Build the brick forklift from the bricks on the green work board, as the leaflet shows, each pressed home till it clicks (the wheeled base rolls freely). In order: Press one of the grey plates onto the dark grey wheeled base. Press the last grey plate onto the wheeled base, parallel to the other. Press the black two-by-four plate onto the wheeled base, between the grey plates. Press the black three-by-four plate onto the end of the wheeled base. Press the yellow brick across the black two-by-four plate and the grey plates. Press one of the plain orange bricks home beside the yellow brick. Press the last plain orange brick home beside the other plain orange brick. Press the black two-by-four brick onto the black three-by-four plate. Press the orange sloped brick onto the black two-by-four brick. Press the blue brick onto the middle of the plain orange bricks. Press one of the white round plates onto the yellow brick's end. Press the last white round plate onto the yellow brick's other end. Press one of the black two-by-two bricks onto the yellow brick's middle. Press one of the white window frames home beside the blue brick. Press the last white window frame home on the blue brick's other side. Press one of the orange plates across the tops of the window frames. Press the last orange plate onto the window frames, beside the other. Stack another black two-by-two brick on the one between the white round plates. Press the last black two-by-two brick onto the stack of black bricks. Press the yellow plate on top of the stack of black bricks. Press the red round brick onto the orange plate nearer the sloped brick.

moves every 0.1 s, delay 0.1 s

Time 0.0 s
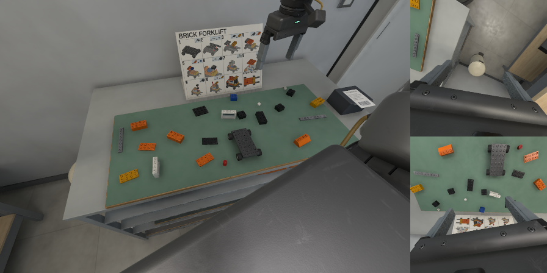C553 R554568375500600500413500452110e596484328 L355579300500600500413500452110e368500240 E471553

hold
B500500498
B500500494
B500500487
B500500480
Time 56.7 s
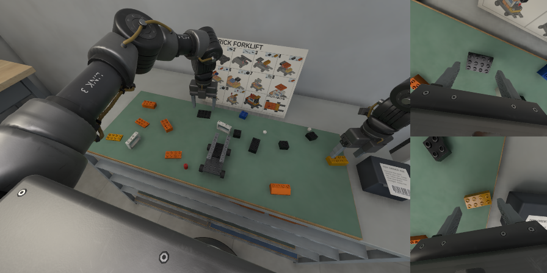C551 R628628334500600500600500502077e636533278 L500630398500600500599500484078e463540352 E519552

L500520499
L501522499500501500500
L501519499
L500512500
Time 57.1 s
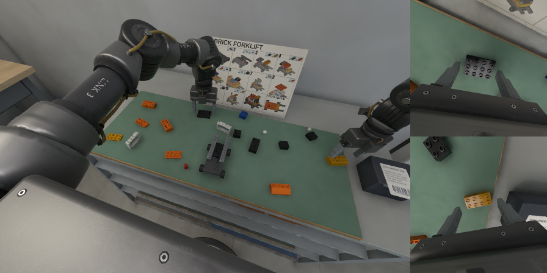C551 R628628333500600500600500502077e636533278 L500638398500600500599500483078e464545352 E519552

L500506499
L500501500500500500500
hold
hold
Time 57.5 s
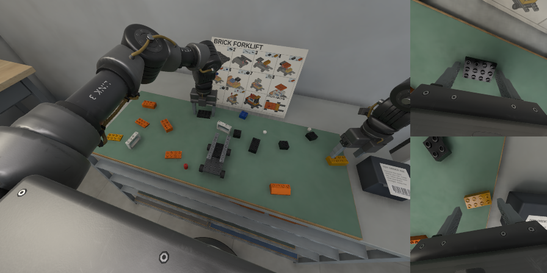C551 R628628334500600500600500502077e636533278 L500639398500600500599500483078e464546352 E519552

L500500500500500500460
L500500500500500500460
L500500499500500500460
L500500499500500500460
L500500500500500500460
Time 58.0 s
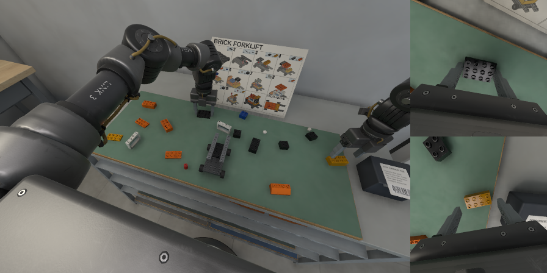C551 R628628334500600500600500502077e636533278 L500639398500600500599500483063e464546352 E519552

L500500500500500500490
L500500500500500500490
L500499500500500500490
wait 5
L500493499
L500484496
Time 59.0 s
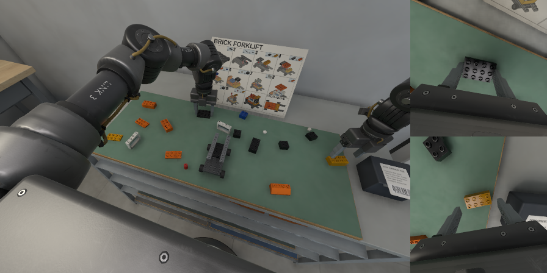C551 R628628334500600500600500502077e636533278 L500639398500600500599500483063e464546352 E519552

L501473487500501500500
L502469475500502500500
L504472461500503500500e474469501
L504479450499503500500
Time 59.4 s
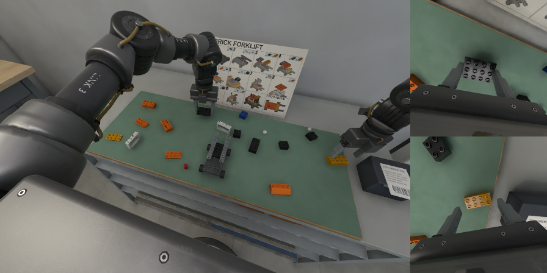C551 R628628333500600500600500502077e636533278 L501629392500600501598500481063e457536353 E519552

L505487443499503500500
L506492441499503500500
L507497440
L506499440499502500500
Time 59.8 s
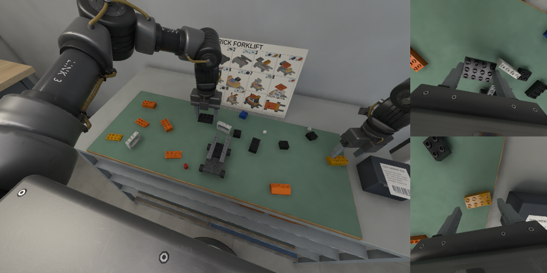C551 R628628334500600500600500502077e636533278 L503624371500600501597500477063e449531353 E519552

L507500440499503500500
L506500440e507497499
L506501440499502501500
L506501440499502500500
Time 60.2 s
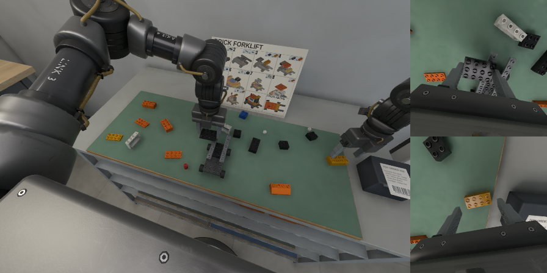C551 R628628334500600500600500502077e636533278 L506624346500600501597500474063e451530352 E519552

L506502444499503500500
L505503450499503500500
L504506463
L503507475499502500500
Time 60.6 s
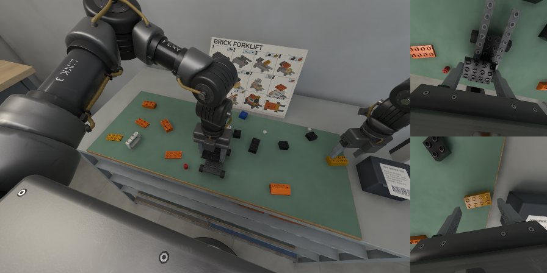C551 R628628334500600500600500502077e636534278 L508625328500600500596500471063e459532352 E519552

L502505487
hold
hold
L499500500
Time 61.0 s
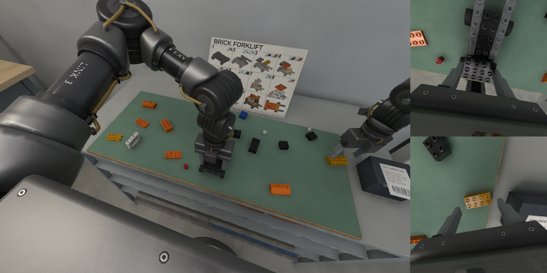C551 R628628333500600500600500502077e636534278 L509627323500600500595500470063e461533351 E519552

hold
R500505500 L500503500
R499515500 L500508501
R499523500 L500510501
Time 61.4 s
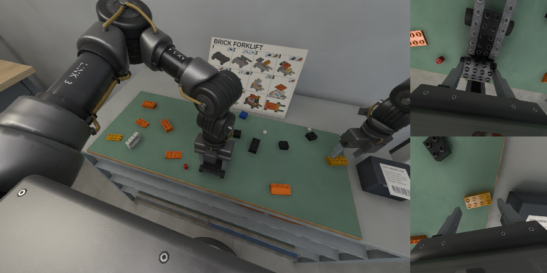C551 R628630334500600500600500502077e636535279 L509628324500600500595500470063e461534352 E519552

R499526501 L500507501
R499520501 L500504501501500500500
R500511500 L500503500
L500503500
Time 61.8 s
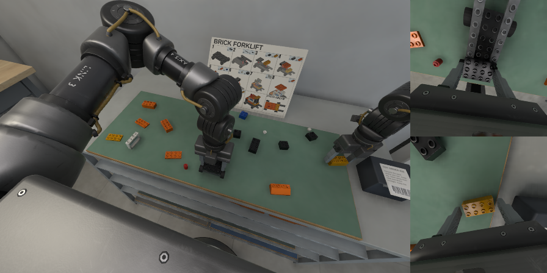C551 R627638334500600500600500502077e636540280 L508630324500600500595500470063e461536352 E519552

hold
hold
hold
L500505500e501500500
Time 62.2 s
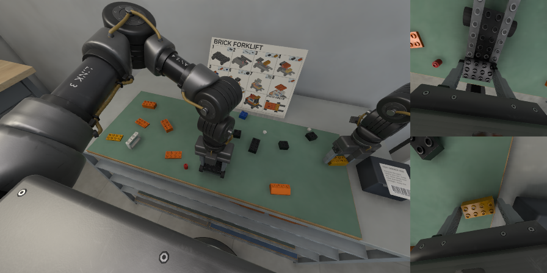C551 R627638334500600500600500502077e636540280 L509631324500600500595500470063e461536352 E519552

L500508499499500501500
L499512499
R500500500 L499515500
L500515501
